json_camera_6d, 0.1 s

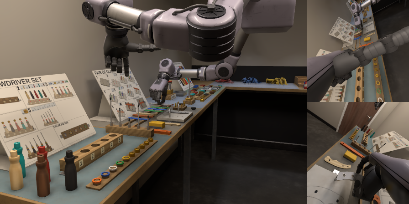R 38 16 1392, 1 99 17, -50 15 -85, 9, tips 15 30 108, 22 63 109, 5 45 63, -12 42 56, -28 40 51. L -93 -72 820, 3 100 1, 13 0 -99, 76, tips 122 -1 32, 30 -143 97, 5 -40 64, -11 -38 59, -27 -36 55. Base. Camera 1196, 0 -98 -18
{"right": {"position": [0.038, 0.016, 1.392], "rotation": [0.865, 0.081, -0.495, -0.502, 0.151, -0.852], "gripper": 0.009, "thumb": [0.015, 0.030, 0.108], "index": [0.022, 0.063, 0.109], "middle": [0.005, 0.045, 0.063], "ring": [-0.012, 0.042, 0.056], "little": [-0.028, 0.040, 0.051]}, "left": {"position": [-0.093, -0.072, 0.820], "rotation": [0.990, -0.031, 0.135, 0.135, 0.001, -0.991], "gripper": 0.076, "thumb": [0.122, -0.001, 0.032], "index": [0.030, -0.143, 0.097], "middle": [0.005, -0.040, 0.064], "ring": [-0.011, -0.038, 0.059], "little": [-0.027, -0.036, 0.055]}, "base": [0.000, 0.000, 0.000]}

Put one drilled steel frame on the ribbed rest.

{"right": {"position": [-0.014, 0.019, 1.369], "rotation": [0.848, 0.086, -0.524, -0.531, 0.149, -0.834], "gripper": 0.000, "thumb": [0.017, 0.043, 0.102], "index": [0.021, 0.050, 0.103], "middle": [0.005, 0.045, 0.063], "ring": [-0.012, 0.042, 0.056], "little": [-0.027, 0.040, 0.051]}, "left": {"position": [-0.093, -0.072, 0.820], "rotation": [0.990, -0.032, 0.135, 0.135, 0.003, -0.991], "gripper": 0.075, "thumb": [0.122, -0.001, 0.032], "index": [0.031, -0.143, 0.097], "middle": [0.005, -0.040, 0.064], "ring": [-0.011, -0.037, 0.059], "little": [-0.027, -0.035, 0.055]}, "base": [0.000, 0.000, 0.000]}
